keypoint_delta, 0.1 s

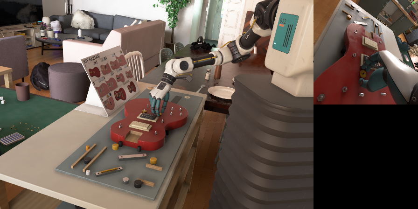R 61 532 1149, 0 100 1, -63 1 -78, 27, tips 15 26 124, 24 68 125, 7 68 125, -10 40 66, -21 39 60. Base. Camera 604, 3 40 92, 100 -9 0

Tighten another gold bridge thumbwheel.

R499498500484501511515500485t500499500i500501500m500500500r500500500l500500500 B500500500
